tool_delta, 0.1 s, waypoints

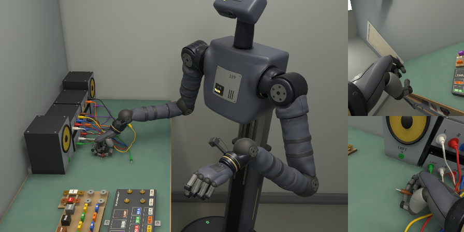R -316 933 1278, -1 91 -40, -100 0 2, 4, tips 17 32 106, 18 59 108, 7 44 74, -10 40 67, -21 39 59. L 68 665 711, -44 82 -37, 62 58 53, 9, tips 18 -30 106, 18 -65 108, 7 -43 74, -10 -40 66, -21 -39 59. Base. Camera 929, 1 48 88, 100 -2 0

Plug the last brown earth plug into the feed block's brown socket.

R499501503501500499496t501505498i501495497m500500499r500500498l501500500 L501499501499499499500t499500500i500500500m500500499r500500499l500500500 B500500500
